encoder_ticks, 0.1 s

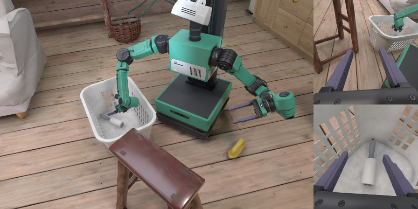R joints 68 57 -106 89 -147 89 137, 397 -430 183, 12 -78 -61, -99 -12 -4, 77. L joints -28 36 59 101 -64 100 -57, 316 341 461, 51 -78 -37, -75 -61 25, 57. Torso joints 167. Camera 1066 459 1217, -58 -44 -69, -55 83 -7
2823,2697,838,3065,373,3059,3611,77,1728,2460,2717,3202,1323,3188,1400,57,167

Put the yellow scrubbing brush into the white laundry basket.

2890,2776,842,3156,375,3075,3548,77,1629,2416,2732,3213,1295,3174,1340,57,166
